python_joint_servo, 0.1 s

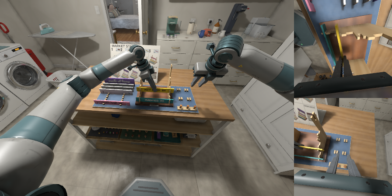R joints 83 48 -67 119 -110 99 65, 632 -248 1026, 43 -1 -90, -1 -100 0, 32. L joints 76 20 -66 86 87 -87 -29, 664 -12 948, -1 -41 -91, 100 -1 0, 5. Torso joints 664. Base. Head 4 45. Camera 137 5 1391, 70 5 -71, 7 -100 0
right.servo_j([1.449, 0.833, -1.162, 2.076, -1.922, 1.724, 1.143])
right.gripper.move(0.032)
left.servo_j([1.325, 0.354, -1.145, 1.497, 1.513, -1.511, -0.503])
left.gripper.move(0.005)
torso.move(0.664)
base.move(0.000, 0.000, 0.000)
head.move(0.070, 0.784)

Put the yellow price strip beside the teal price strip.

left.servo_j([1.314, 0.356, -1.148, 1.501, 1.506, -1.502, -0.505])
left.gripper.move(0.000)
